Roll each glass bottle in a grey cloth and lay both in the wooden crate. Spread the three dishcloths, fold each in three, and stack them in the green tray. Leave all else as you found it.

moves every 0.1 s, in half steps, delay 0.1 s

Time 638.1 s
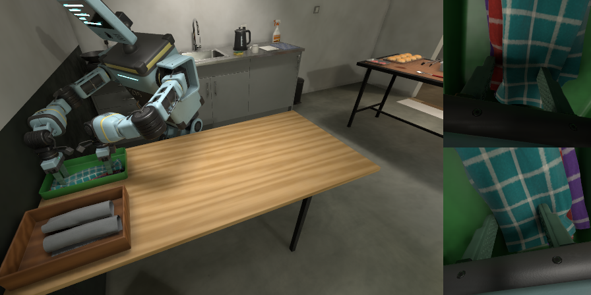C536 R321669425509599491537488408055e306603506 L365668441500599487464512592056e435594420

R500500500511500505500
R500500500513500505500
R500502500511500505500
hold
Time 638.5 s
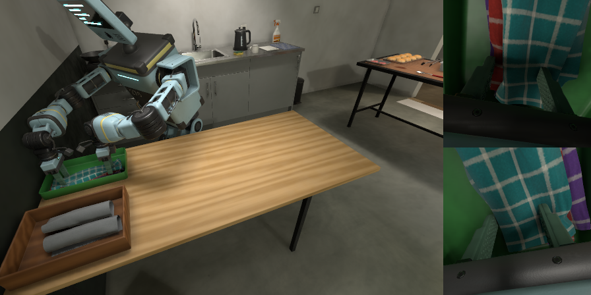C536 R321669425507600497536495407055e311602502 L365668441500599487464512592056e435594420

R497504503
R496504507
R495504511
R495502511
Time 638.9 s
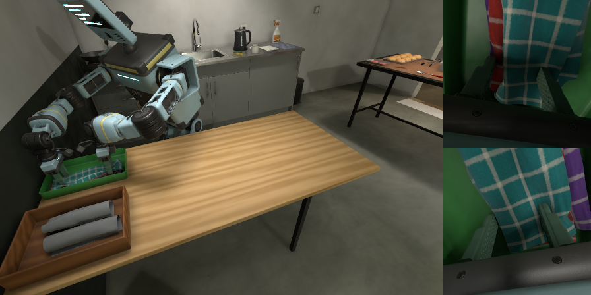C536 R321669426506600500536498407055e312601502 L365668441500599487464512592056e435594420

R495502513
R495502511
R495504511
R495504511
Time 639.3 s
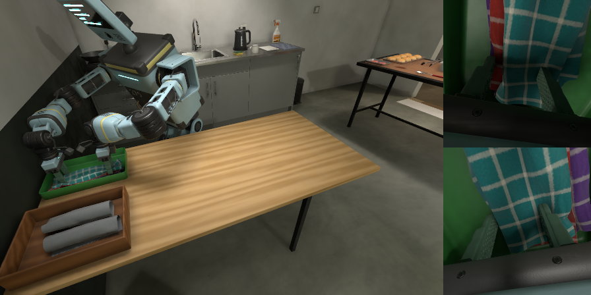C536 R320669428505600500536498407055e308602504 L365668441500599487464512592056e435594420

R495502513
R495502513
R495504511
R495504511
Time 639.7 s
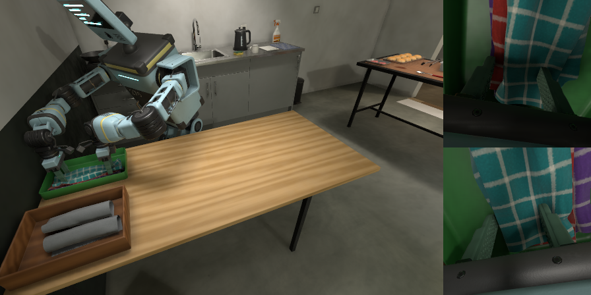C536 R319669431505600499536498407055e305602506 L365668441500599487464512592056e435594420

R495502511
R495502511
R496504509
R499504506
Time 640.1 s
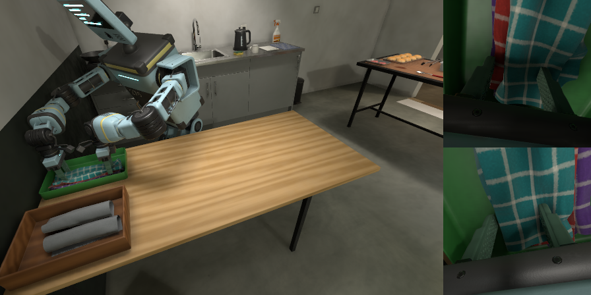C536 R318669433505600499536497407055e302602508 L365668441500599487464512592056e435594420

hold
hold
hold
R500488500 L500488500
R500472500 L500476500
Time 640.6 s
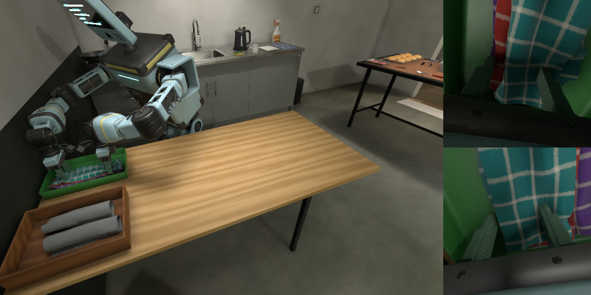C536 R318669433505600499536497407056e301602509 L365668441500599487464512592056e435594420

R500462500 L500470500
R500460498500500500519 L500466500500500500519
R502450492 L497454503502500500500
R505440487499500498500 L496442507504500501500
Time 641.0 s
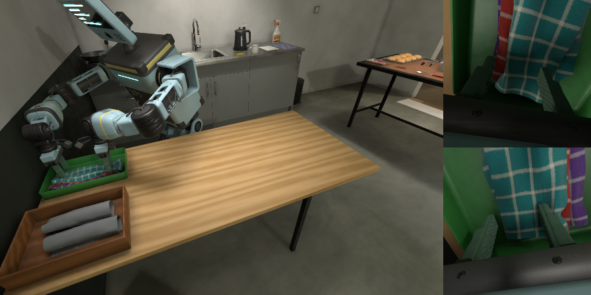C536 R318662433505600500536498407055e300599509 L365662441499599487464512592063e436592419

R506434483497500497500 L496436507503500503500
R506436483497500497500 L498436508503500503500
R506436483497500497500 L498436510504500501500e502464499
R506440485 L496440509504502501500e500464500
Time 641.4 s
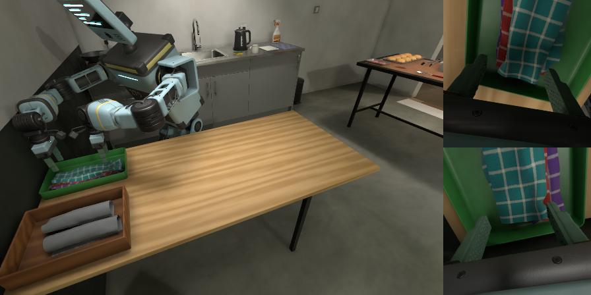C536 R319649430507600498536496407074e300592507 L364649442498599490463509593075e437586419

R504462491498500500500 L497462505
R501486496
hold
hold
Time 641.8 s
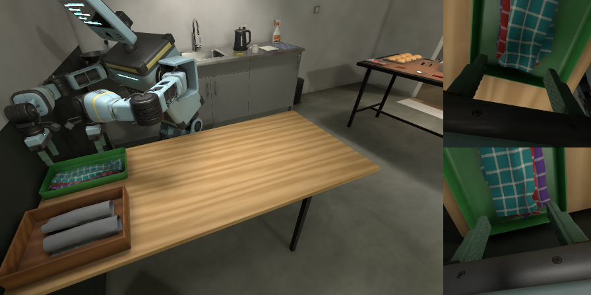C536 R320641428508600496536494407074e301588506 L364640444497600491464507593075e437581419

R519482507500500500535 L524482495500500500535
R540464512 L547464493
R550454514 L560456492
R550458514 L560458492
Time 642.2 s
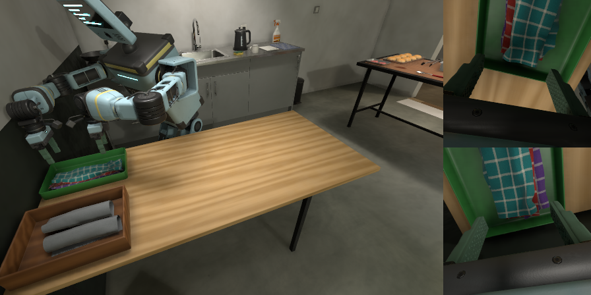C536 R323637429508600496536494407090e301586506 L368637443497600491464507593089e442579418

R548458515 L556458491
R548458515 L556458491
R548458514 L558458491
R550462514 L560462490
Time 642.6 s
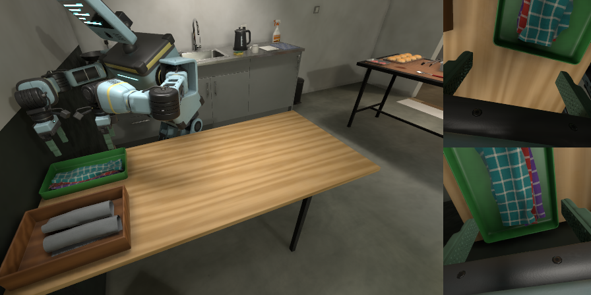C536 R335626433507600496536494407109e302581506 L382626440497600491464507593110e459574419

R554466515 L562468488
R556472515 L567472487
R556474515 L568474483e573490522
R557474518 L570476482
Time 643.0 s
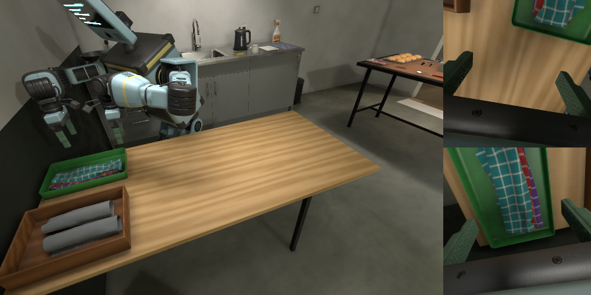C536 R345620436507600496536494407109e304578504 L395620438497600491464507593110e470573421

R557476518 L572478484
R558476516 L572476484
R560478516 L570478484
R560478516 L570478484
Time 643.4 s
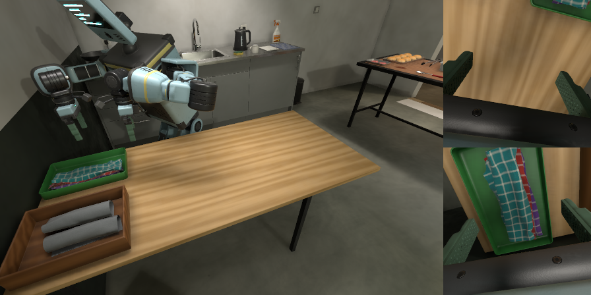C536 R358615439507600496536494407109e308575502 L410615434497600491464507593110e487573427

R557478518 L570478484
R554478517 L565478485
R533486510 L542486489
R510496502
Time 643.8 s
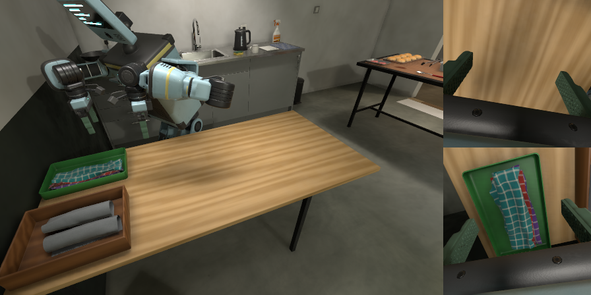C536 R370610443507600496536494407109e314572500 L425610431497600491464507593110e501576436

hold
hold
hold
R502500500
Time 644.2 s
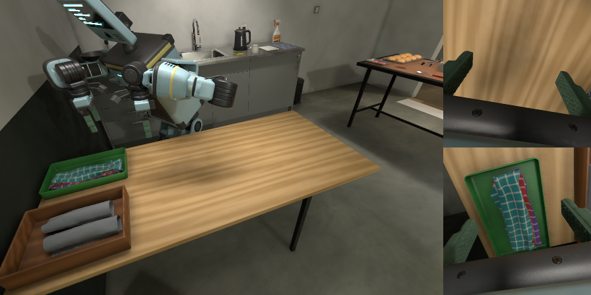C536 R371609444507600496536494407109e314572499 L426609430498600491464507593110e502576437

hold
hold
hold
hold
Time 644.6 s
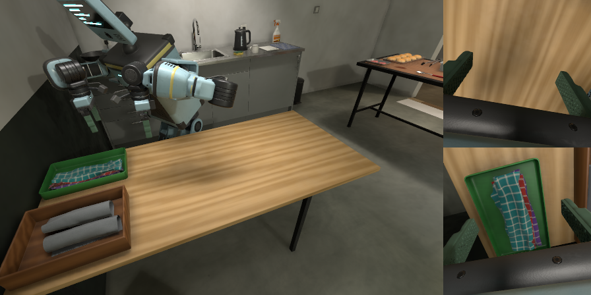C536 R371609444507600496536494407109e315572499 L427609430498600491464507593110e502576437

hold
hold
hold
hold
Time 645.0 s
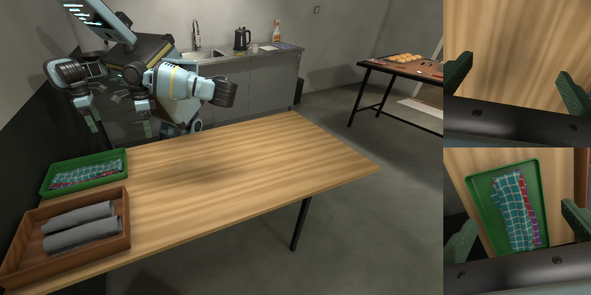C536 R371609444507600496536494407109e315572499 L427609430498600491464507593110e502576437

hold
